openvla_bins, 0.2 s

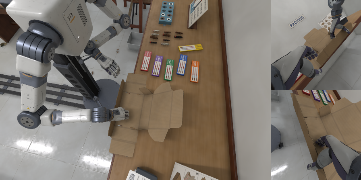R -112 168 865, -12 50 86, 88 -35 33, 86, tips 15 -3 124, 21 98 125, 4 97 125, -13 99 122, -28 99 105. L -152 -104 920, 40 64 66, -68 -28 68, 49, tips 14 -15 124, 22 -79 125, 4 -79 125, -12 -80 122, -28 -82 110. Base. Camera 1676, -3 -42 -90

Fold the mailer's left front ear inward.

128 128 128 128 128 128 240 128 128 128 128 128 128 128 129 128 128 128 128 128 128 128 128 129 128 128 128 128 132 128 128 128 128 128 128 128 128 128 128 128 128 128 128 128 128 128 128
